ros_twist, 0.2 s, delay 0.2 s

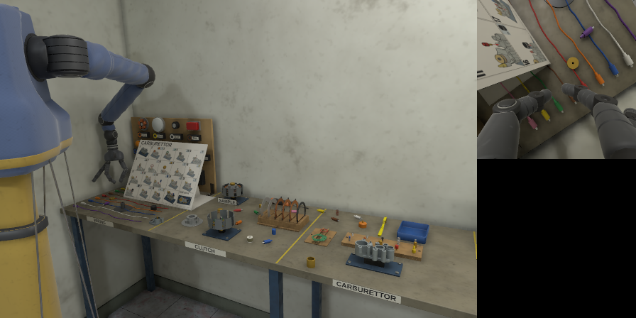R 806 -148 92, -16 -6 -99, -28 96 -1, 70, tips 0 -20 177, 15 18 178, -15 126 155. Base. Camera -1207 -716 632, 97 -7 -22, -9 -100 -4

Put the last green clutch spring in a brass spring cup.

twist: {linear: {x: 0.080, y: -0.047, z: -0.047}, angular: {x: 0.00, y: -0.05, z: 0.01}}
gripper: {position: 0.069}
thumb: {thumb_x: 0.000, thumb_y: 0.000, thumb_z: 0.000}
index: {index_x: 0.000, index_y: 0.000, index_z: 0.000}
middle: {middle_x: 0.000, middle_y: 0.000, middle_z: 0.000}
cmd_vel: {linear: {x: 0.000, y: 0.000}, angular: {z: 0.00}}
